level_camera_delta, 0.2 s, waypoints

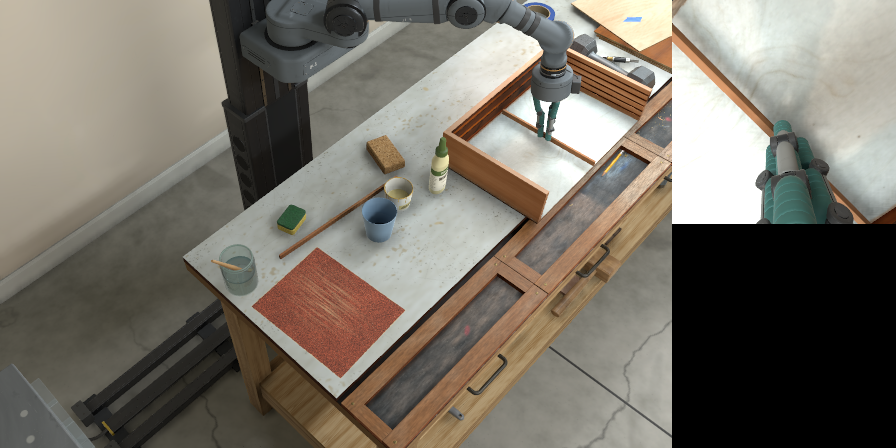R 532 1380 1381, 10 99 -10, -71 0 -71, 12. Base. Camera 1421, -2 79 62, 100 3 0

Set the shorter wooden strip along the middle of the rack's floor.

R499502501500500500488 B500500500
